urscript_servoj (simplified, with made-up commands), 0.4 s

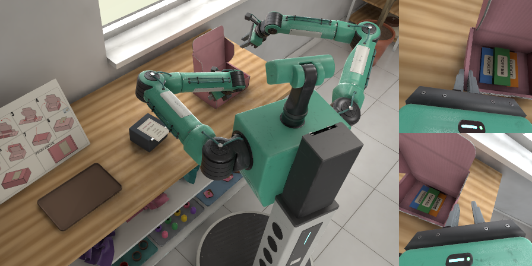R joints 113 50 -106 106 81 -55 4, 684 -211 214, 58 24 -78, 72 -59 36, 29. L joints 93 14 -101 111 57 -95 117, 559 3 57, 55 18 -82, 32 -95 0, 9. Torso joints 546. Base. Camera -606 701 1293, 59 -33 -74, -43 -90 5
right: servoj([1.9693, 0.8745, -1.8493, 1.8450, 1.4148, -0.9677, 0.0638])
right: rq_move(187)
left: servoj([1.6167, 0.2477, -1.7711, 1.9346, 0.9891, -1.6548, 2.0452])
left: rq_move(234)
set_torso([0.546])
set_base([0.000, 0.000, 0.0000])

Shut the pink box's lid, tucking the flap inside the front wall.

right: servoj([2.0903, 0.6517, -1.8055, 1.6392, 1.6483, -1.2102, -0.5984])
right: rq_move(158)
left: servoj([1.6171, 0.2462, -1.7703, 1.9346, 0.9892, -1.6557, 2.0459])
left: rq_move(255)
set_base([0.000, 0.000, -0.0003])
